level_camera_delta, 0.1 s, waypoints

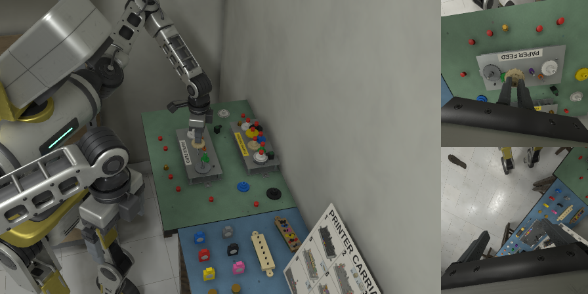R -152 692 470, 0 100 0, 47 0 88, 110. L -24 1013 1066, 0 100 0, 10 0 100, 13. Base. Camera 1129, 3 70 71, 100 -5 0

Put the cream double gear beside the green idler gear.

R499500500 L500501500500500500496 B500500500
